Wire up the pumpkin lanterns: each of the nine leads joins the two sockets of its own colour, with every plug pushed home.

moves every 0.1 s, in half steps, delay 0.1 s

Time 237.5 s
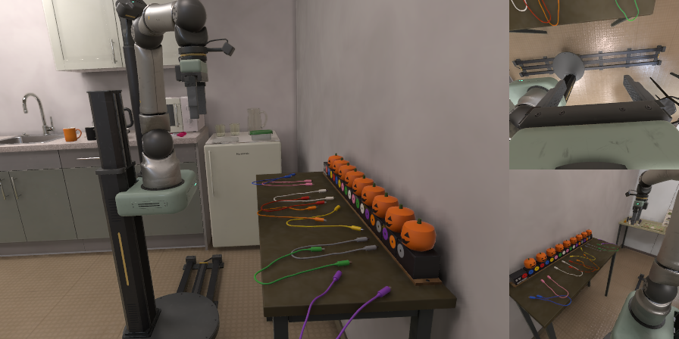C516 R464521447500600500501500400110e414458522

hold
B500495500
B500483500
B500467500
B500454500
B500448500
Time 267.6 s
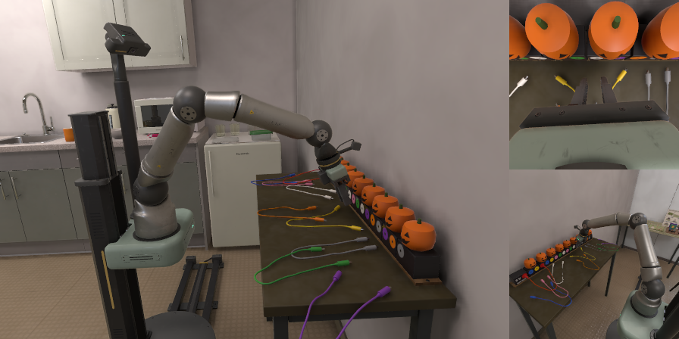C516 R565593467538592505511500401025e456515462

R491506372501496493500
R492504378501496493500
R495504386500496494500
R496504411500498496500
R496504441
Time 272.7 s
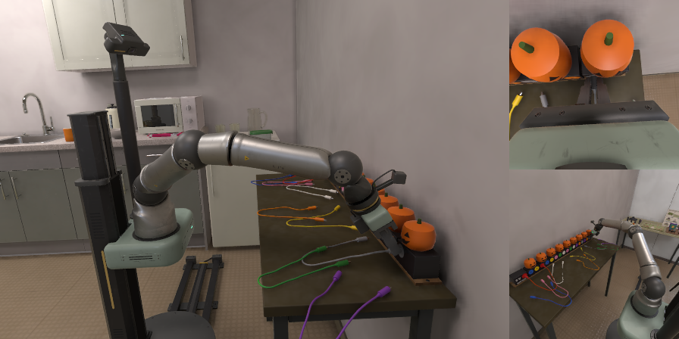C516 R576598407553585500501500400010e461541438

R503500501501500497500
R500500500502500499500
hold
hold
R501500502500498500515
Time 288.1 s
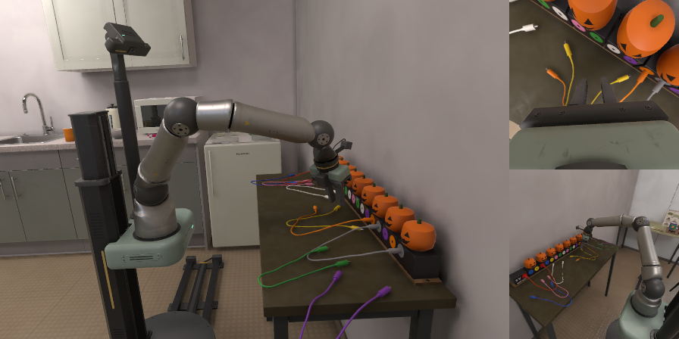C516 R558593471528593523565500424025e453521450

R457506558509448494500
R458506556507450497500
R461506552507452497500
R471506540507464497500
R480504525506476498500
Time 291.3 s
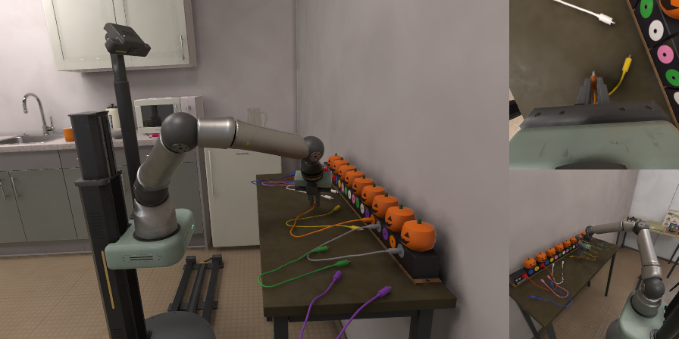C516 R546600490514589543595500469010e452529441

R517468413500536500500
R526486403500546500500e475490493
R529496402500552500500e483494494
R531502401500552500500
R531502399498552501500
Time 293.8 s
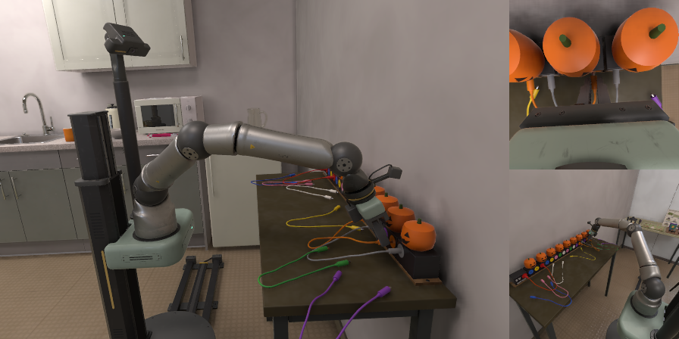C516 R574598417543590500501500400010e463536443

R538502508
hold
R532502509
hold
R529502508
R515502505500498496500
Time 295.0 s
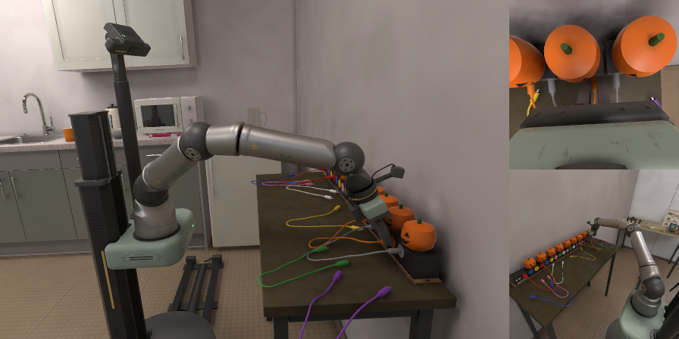C516 R575598417544590500501500400010e463536444

hold
R500500500
hold
hold
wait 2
R491482499
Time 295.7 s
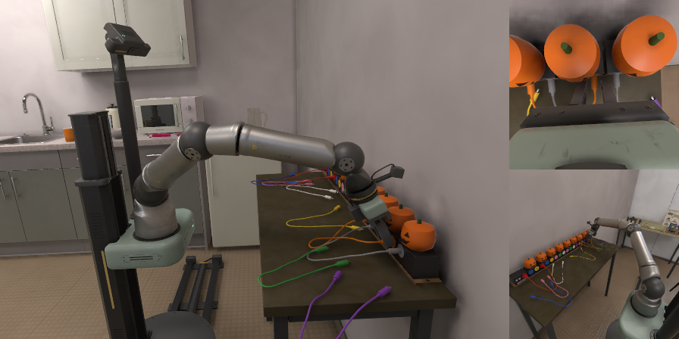C516 R575598417544590500501500400025e463536444

R481466506
R476462536501506502500
R477470572501514502500
R482482600501520502500e477434550
R485496612501522504500e488442561
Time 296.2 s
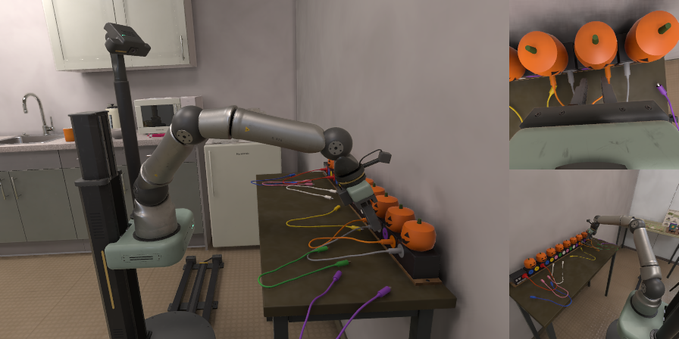C516 R570591428544590497494500400025e458526448

R487506617500524504500e498448570
R486504620500524504500
R487504617501524504500
R487506617501524504500
R486506620501524504500
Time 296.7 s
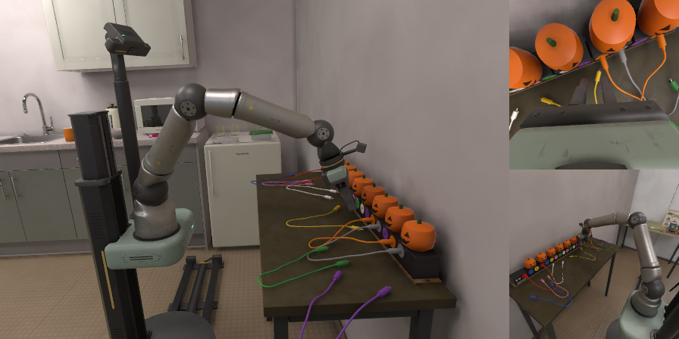C516 R567592460539591488472500404025e457513467

R485504618501524502500
R487504617501524502500
R488504619501524504500e512496558
R488506619503524503500
R487506617503524503500
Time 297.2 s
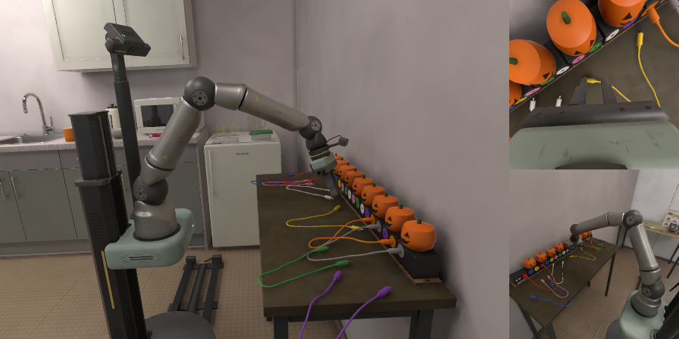C516 R563593493533592481451500413025e459508486

R486504616501522504500
R489504606501520502500
R490504582501516502500
R494502554501512502500
R498502527
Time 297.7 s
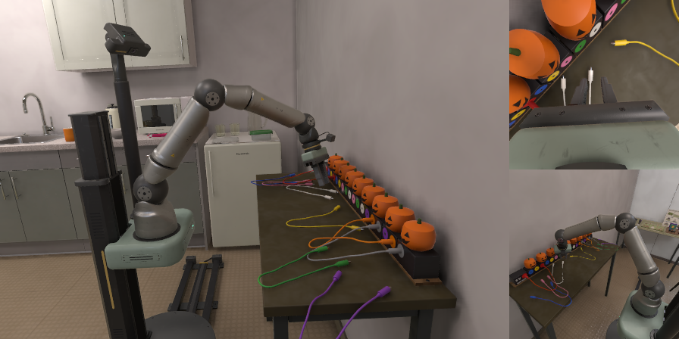C516 R560594520527593477435500424025e464509501

R499500509
hold
hold
R506514498502508499500
R510530494502516499500
R515546490500514500500e530524499
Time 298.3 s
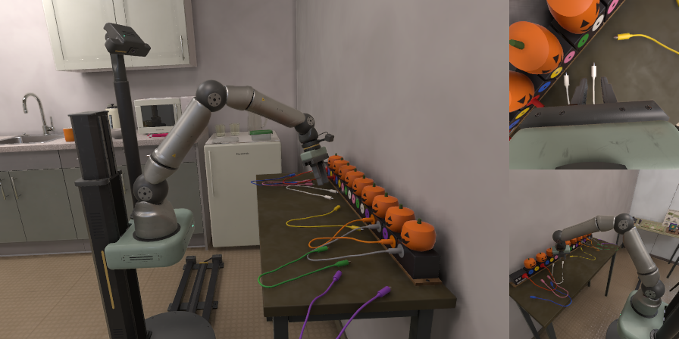C516 R560595522526593476432500426025e465511503

R514550488500510500500
R512544487
R508530493
R504516494
hold
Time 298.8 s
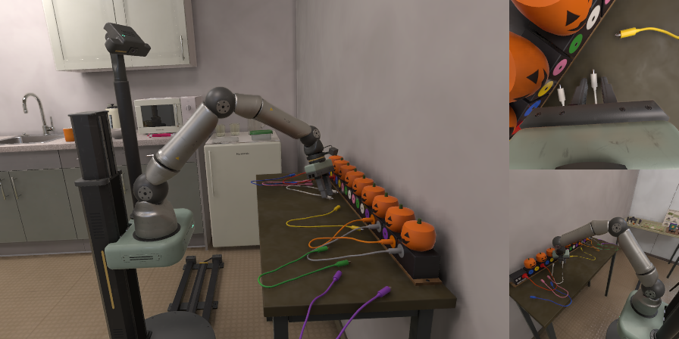C516 R563607519524594474427500432025e472516503

hold
hold
R500500500500500500475
hold
hold
hold
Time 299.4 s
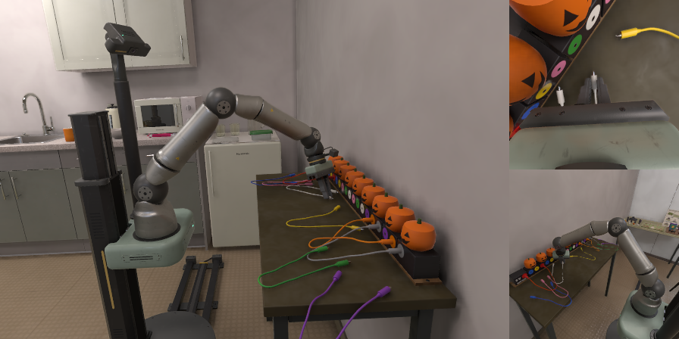C516 R563607519524593474427500432010e472516503

hold
hold
R494480507
R489456511500498500500
R485436510500490500500
R487432499500480500500
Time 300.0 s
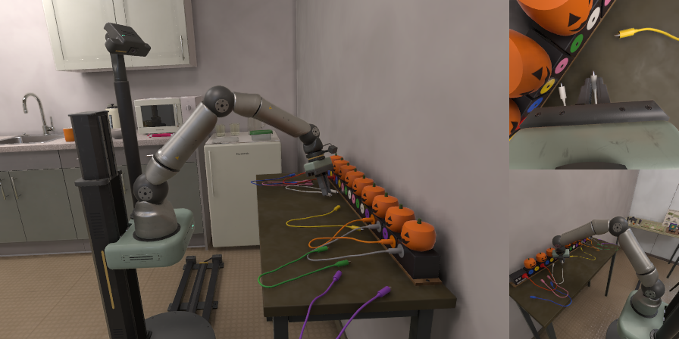C516 R562603520525593475427501431010e470514503

R494450479500464500500
R503476460501452502500
R508494451501446502500
R508500449501444502500e486496439
R510502449501444502500e491502435
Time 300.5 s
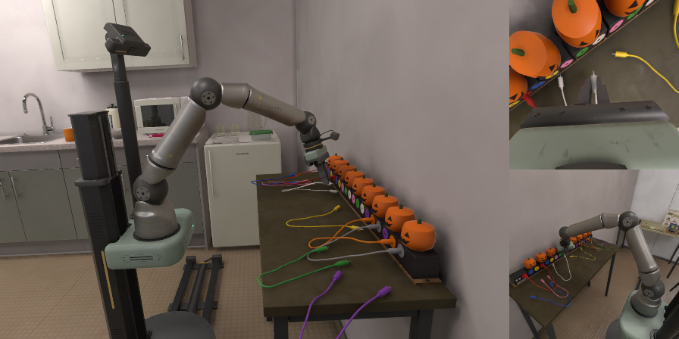C516 R561592513531594485456500410010e462508495

R512506450501448502500e496510437
R520520459500456500500
R530534468500466500500
R534532484500480500500
R533518497
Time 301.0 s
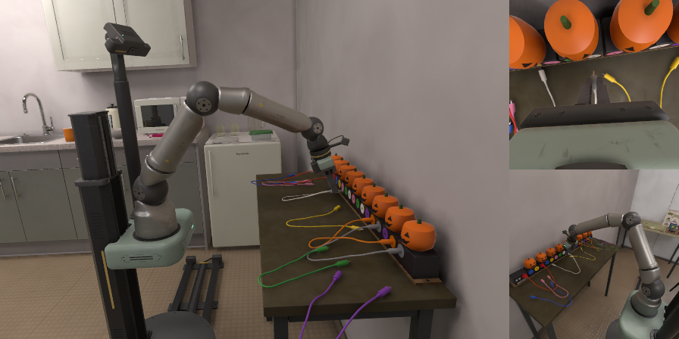C516 R566596501534594500499500400010e463512479

R520506503
R508502499
hold
hold
R505500502
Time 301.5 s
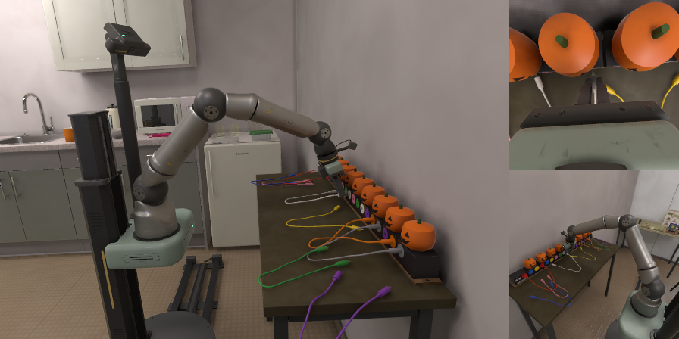C516 R571599501534594501502500400010e467516479

R513500501
R520502501
R522500500500500496500
R533500502501500491500
R539502501501500491500
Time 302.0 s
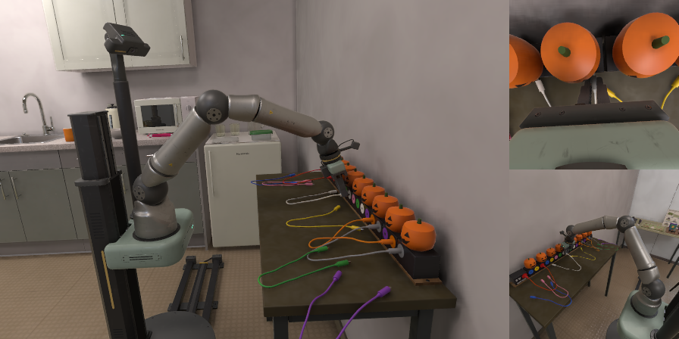C516 R573599501534594501502500400010e469518479

R538502502
R530502501
R504504500500500500500
hold
hold
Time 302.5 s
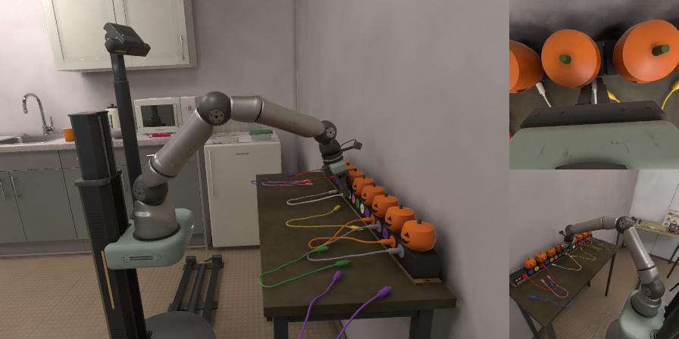C516 R574599501532595501501500400010e471519479

hold
hold
R502502499
R500502500
hold
R498500501499500498500
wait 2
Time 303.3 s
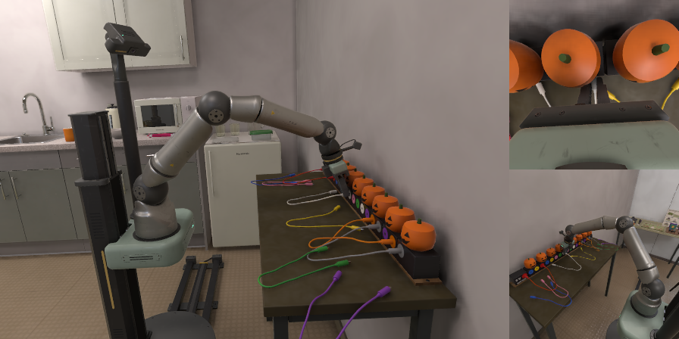C516 R574599501533594500501500400010e470518479

R498500501500500500516
hold
hold
hold
hold
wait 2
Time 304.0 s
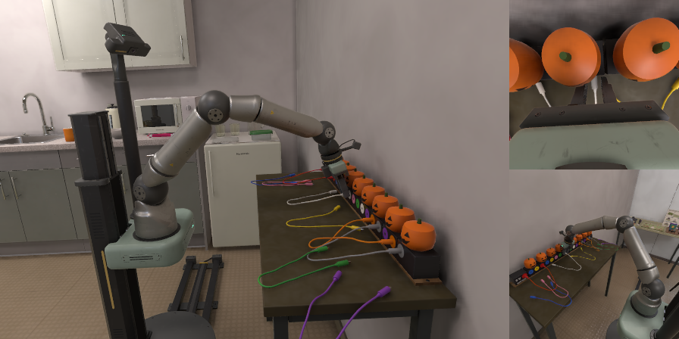C516 R574599501534594500501500400026e470518479

hold
R499500498
hold
R499500498
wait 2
R500498500
R496486500
R489472504
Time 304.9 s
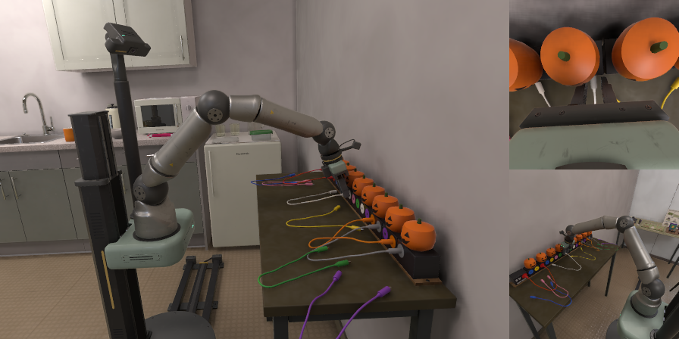C516 R574598501534594500501500400026e470518479

R480466525500498496500
R476468553501498493500
R476486581501498491500
R481506598500496489500
R484516599500496489500
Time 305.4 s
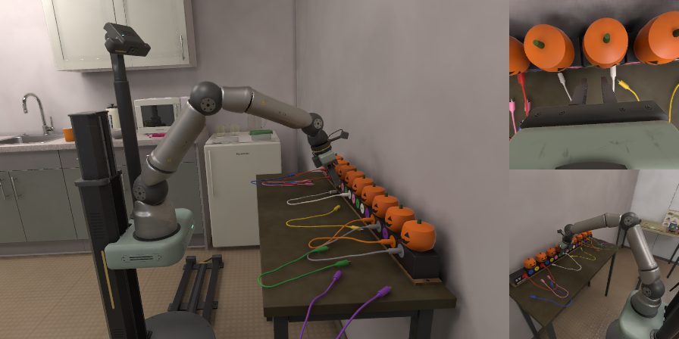C516 R568592514539592501503500400026e464511484

R485514590501496491500e498492538
R488510567501496493500e500496526
R492506544500498496500e499496518
R496502521
R499502507
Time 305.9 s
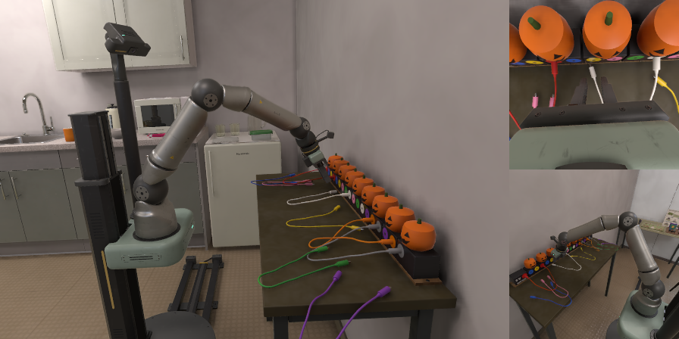C516 R565595533545589503506500400026e463509494

hold
hold
R506514500
R515528500
R522542502
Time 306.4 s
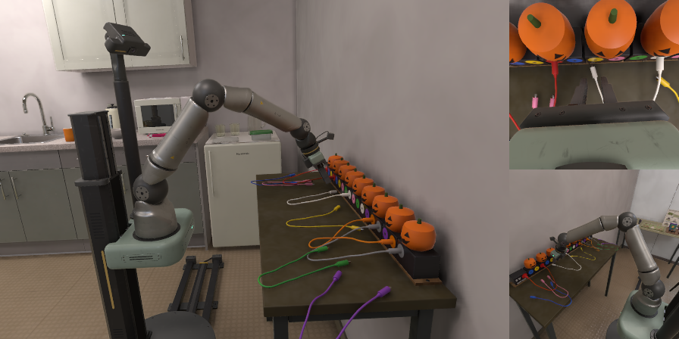C516 R566597533545589503506500400026e464510494

R525546503
R520542503499498498500
R513528501
R508514499
hold
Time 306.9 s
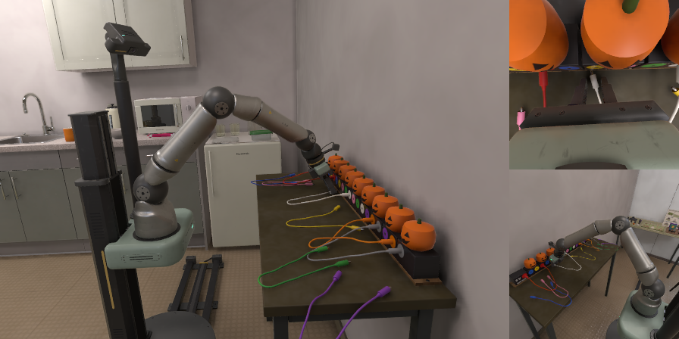C516 R571607534546589503507500400026e471515496

hold
hold
R500500500500500500475
hold
hold
hold
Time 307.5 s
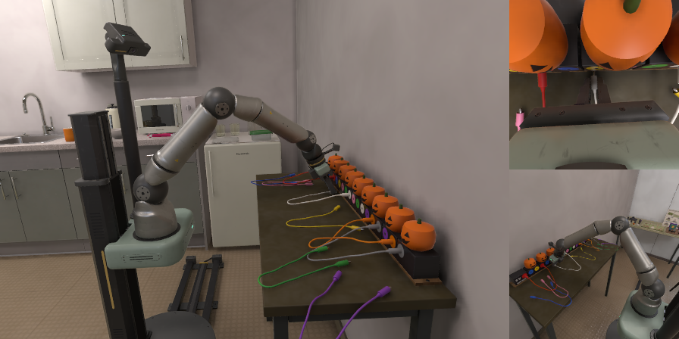C516 R571607534546589503507500400011e471516496

hold
hold
R491482499
R482464499
R469442493
R465436482
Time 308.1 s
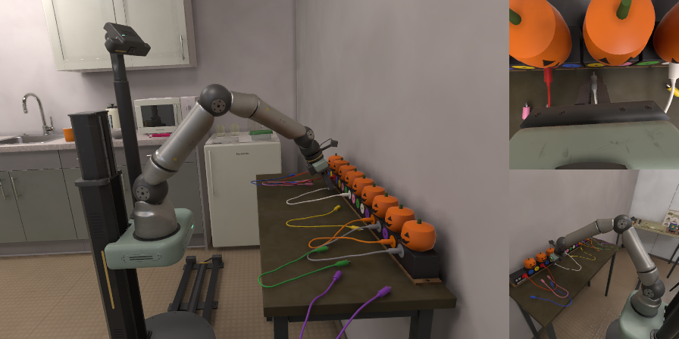C516 R569602534546589503507500400010e469513495

R473448450501502502500
R486472417e467484455
R495488396501502502500e474492446
R497496391e479496448
R501500390500502500500e482500451
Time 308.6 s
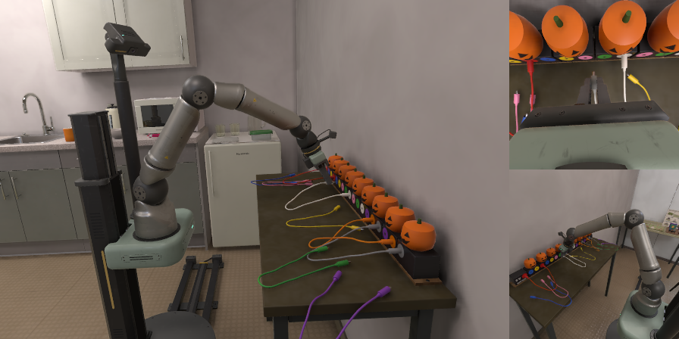C516 R564592514545589503505500400010e458507487

R501502390500504500500e484504450
R501502390
R502500392500502500500
R502500392500504500500
R504506397
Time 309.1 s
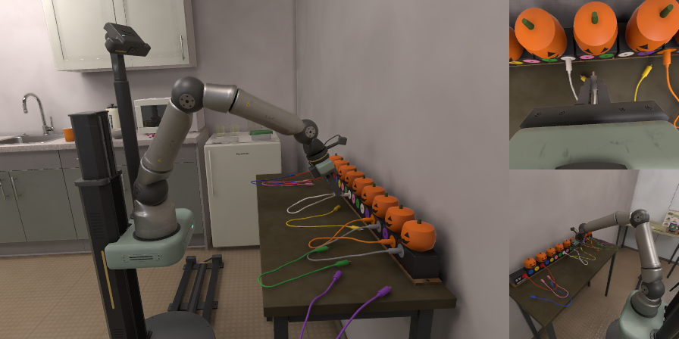C516 R564592484545589502503500400010e454508473

R515522425
R527534455
R535530479498502501500
R532516494
R519506503
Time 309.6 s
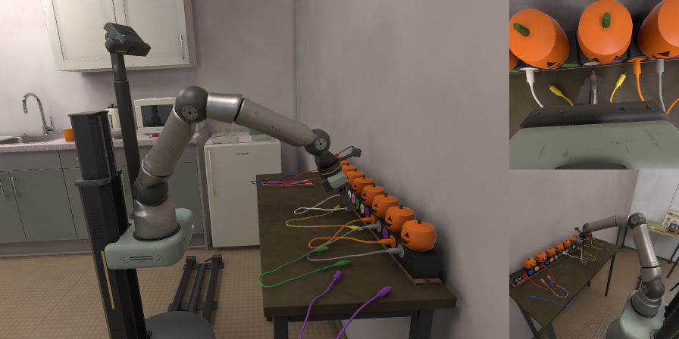C516 R570598469544590501502500400010e458514465

hold
R500500500
hold
R502500499
R507498501
R513500501
R518500501502498499500
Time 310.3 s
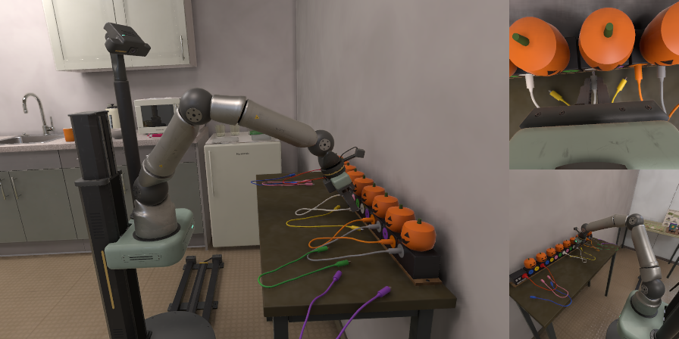C516 R572599470545589500501500400010e460516465

R522500502500498496500
R534500504
R541502505501500491500
R538502504
hold
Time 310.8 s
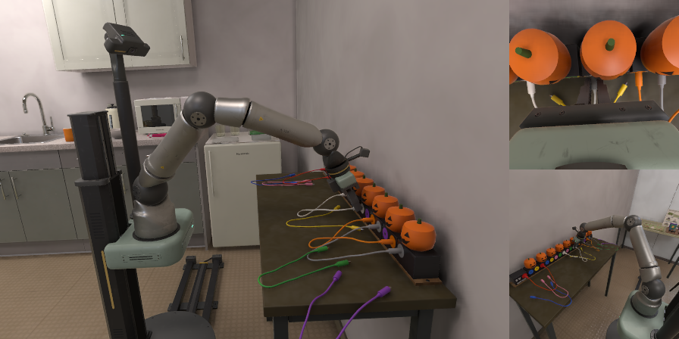C516 R575598470544590501502500400011e463519465

R530502505500500489500
hold
hold
R516500502500500494500
R502500499501500497500e493498492
R500500500e494500491
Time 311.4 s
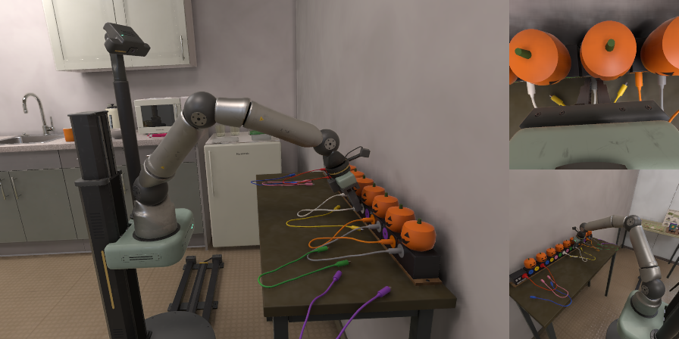C516 R575598470544590501502500400010e463518465

hold
hold
R500500500500500500515
hold
hold
hold
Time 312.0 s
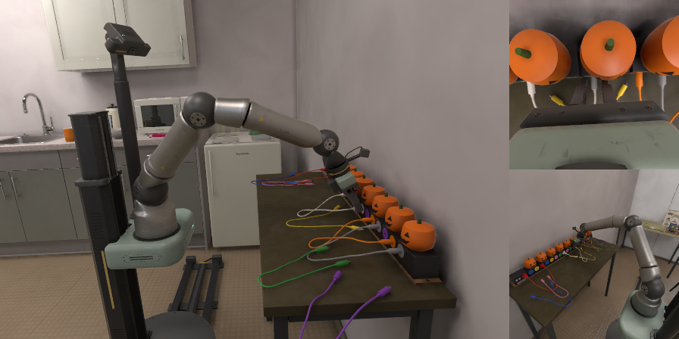C516 R575599470544590501502501400025e463519464

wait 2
R491484499
R478468500498498501500
R454462503499490507500
R428470508500482515500
R404484508497472525500
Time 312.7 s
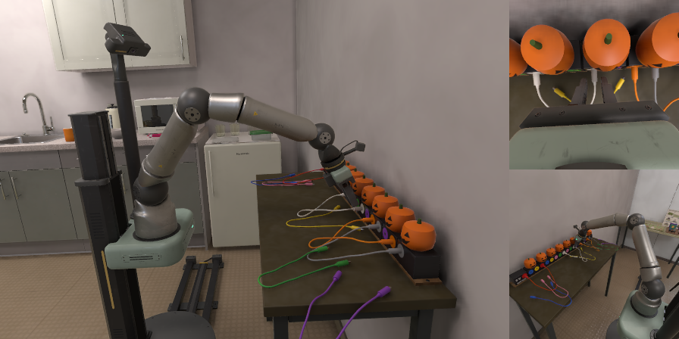C516 R570593470542591502505500400025e458515464

R392500511495466530500e454478486
R388508511493462531500
R385508510491462532500
R390508510490464530500
R399508506489466526500
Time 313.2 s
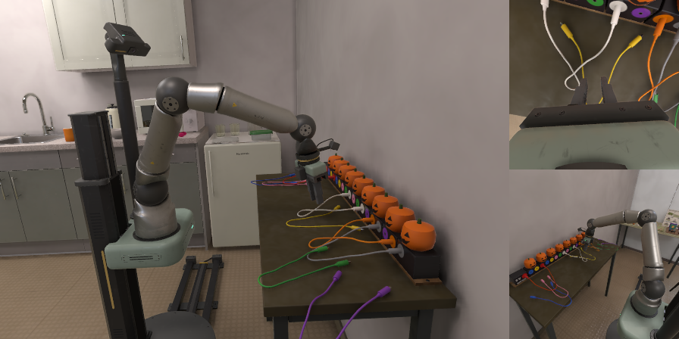C516 R541592472517598506535499406025e445507463

R424506503489474522500
R451504502493482514500
R475502502497492508500
R491500499
hold
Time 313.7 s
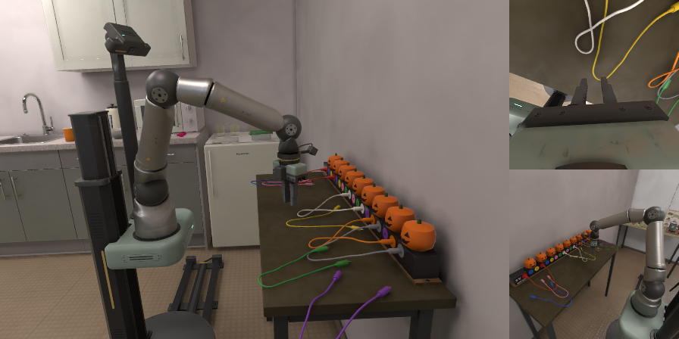C516 R523593473501600500554500416025e438503467

hold
R503504503500510500491
R506512504500522500500e509506496
R509520505500534500500
R510530504500540500500
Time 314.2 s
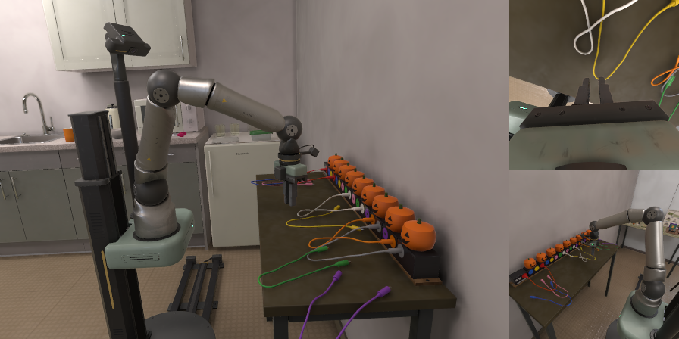C516 R524595474500600500547500412016e439503467

R509544505500528500500
R503556501500514500500
R500548500
R500534500
R500518500
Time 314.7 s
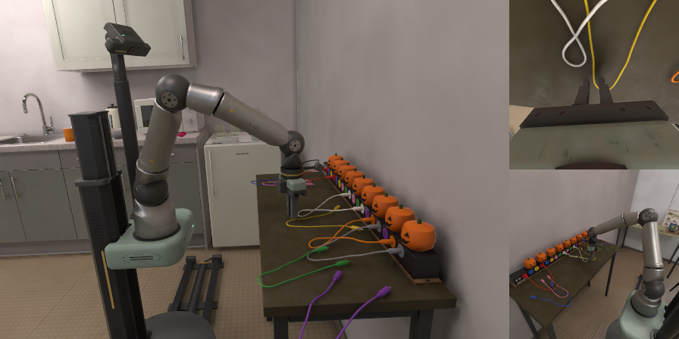C516 R525606475500600500527500404016e445506466

hold
hold
R500500500500500500484
hold
hold
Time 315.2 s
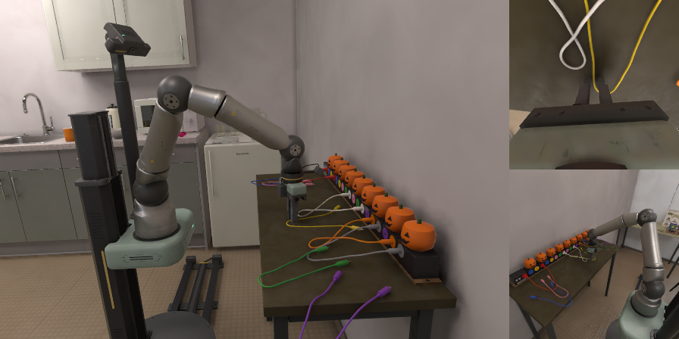C516 R525608475500600500527500404003e446507465

hold
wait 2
R485492500
R468488502
R443490503500502500500
R425496507500504500500e439466525
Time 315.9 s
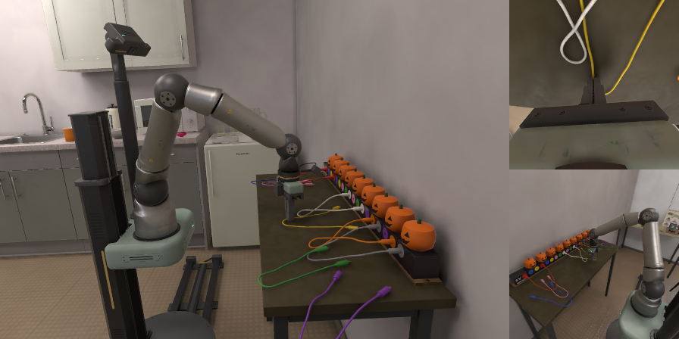C516 R522607475500600500527500404001e443505467

R414498511500506500500
R417500518500508500500
R422500531500514500500
R427500544501518502500
R442500560501524502500
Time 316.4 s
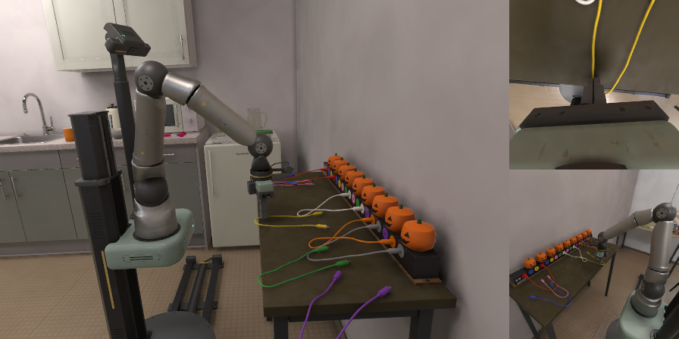C516 R500607479501600500519499402001e426495479

R462500571500528500500
R480500579500532500500
R496500586503532501500
R509500587503532501500
R518500583500532500500
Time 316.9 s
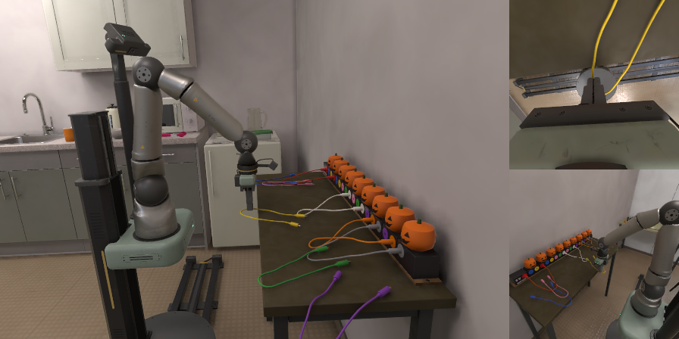C516 R491607499500600500493500400001e420491494

R525500583500532500500
R528500581502532499500e550512480
R530500581502532499500e556516484
R532500580500532500500
R536500578500532500500
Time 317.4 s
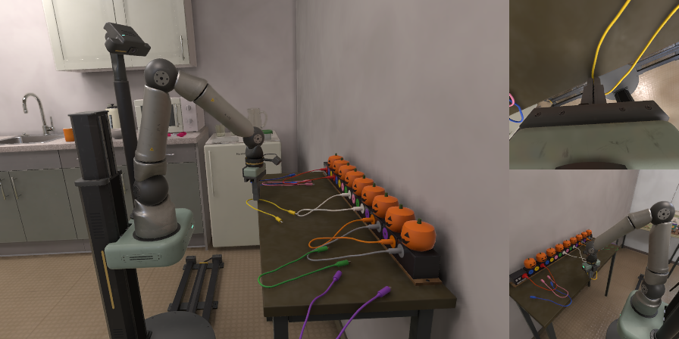C516 R498607522500600500463500407001e432494491

R536500574502530499500
R528504560502524499500
R520508544500518500500
R511506522
R505502507
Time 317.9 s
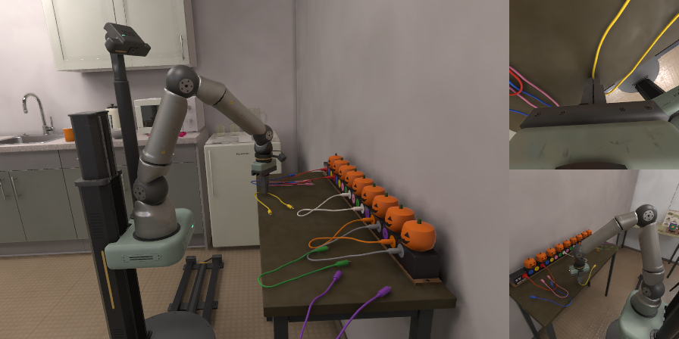C516 R506607539500600500441500419001e446499494

hold
hold
R500500500500500500524
hold
hold
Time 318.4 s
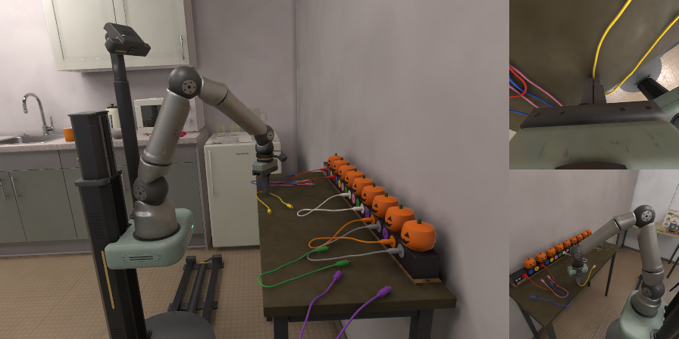C516 R506608540500600500441500419008e447499494

hold
hold
hold
R500482500
R500460500
R497438499
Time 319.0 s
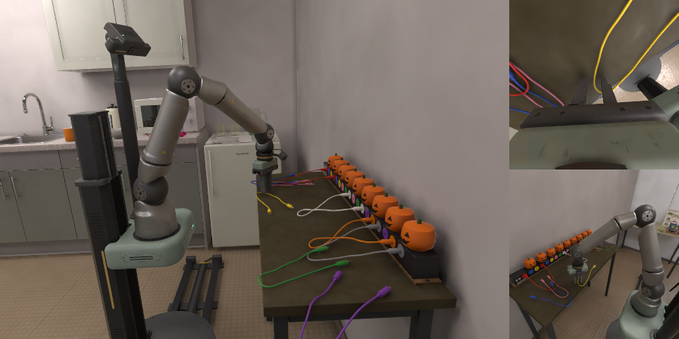C516 R506605540500600500441500419025e446499494

R502430495500502500500
R519444467496512495500e465488499
R535468432491524489500e474492495
R547492408488534486500
R551506397483536485500
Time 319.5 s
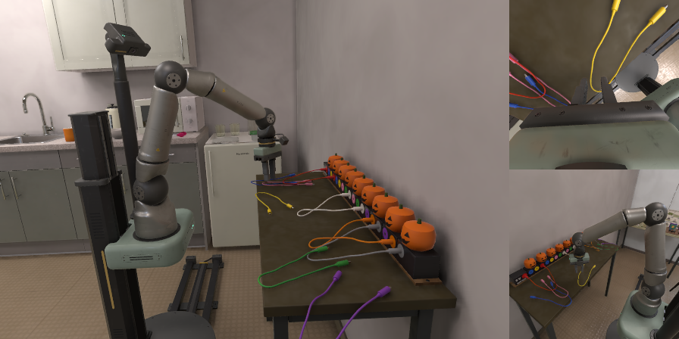C516 R511591530506600495431500428025e436495495

R551512397482536488500
R545512404484534487500
R535510427487526490500
R524506452491518493500
R510502477
